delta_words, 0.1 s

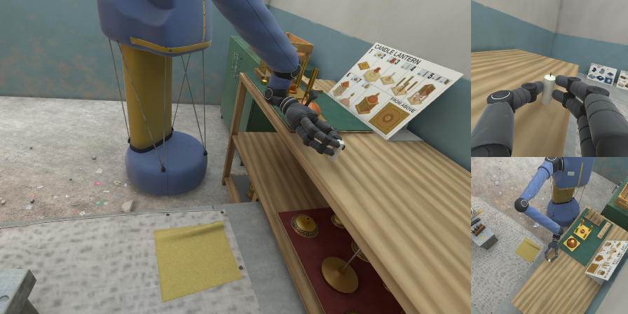R 331 323 560, 56 14 -82, -81 -11 -58, 16, tips 0 -21 176, 15 19 178, -15 15 178. Camera 1191, 10 59 80, 99 -16 0

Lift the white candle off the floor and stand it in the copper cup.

R left 1 away 2 close 15t500510495i500493498m500495498
